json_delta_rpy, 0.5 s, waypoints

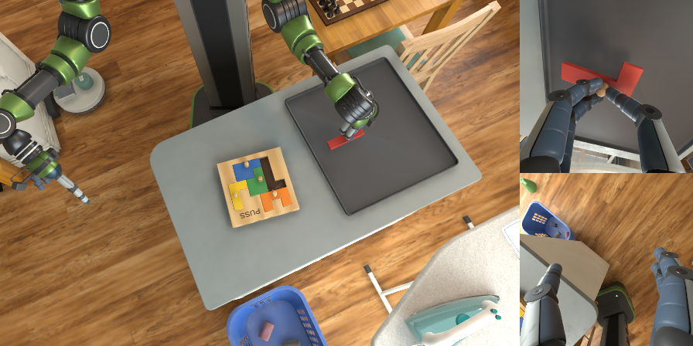R 639 -354 189, 33 -2 -94, -34 -93 -10, 126, tips 0 -75 146, 12 74 147, -12 74 147. L 411 478 75, 4 -6 -100, -57 82 -7, 2, tips 0 6 144, 12 -14 148, -12 -11 148. Base. Camera 889 235 1110, -31 -5 -95, -1 100 -4

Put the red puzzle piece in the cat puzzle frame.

{"right": {"position": {"x": -0.1, "y": 0.0, "z": 0.0}}, "left": {"position": {"x": 0.0, "y": -0.3, "z": 10.4}, "rotation": {"roll": -0.1, "pitch": 0.1, "yaw": 0.0}, "grip": 0.00, "thumb": {"thumb_x": 0.0, "thumb_y": -6.1, "thumb_z": -2.6}, "index": {"index_x": 0.0, "index_y": 5.7, "index_z": -1.6}, "middle": {"middle_x": 0.0, "middle_y": 4.4, "middle_z": -1.4}}, "base": {"forward": 0.0, "left": -0.1, "turn_left": 0.0}}
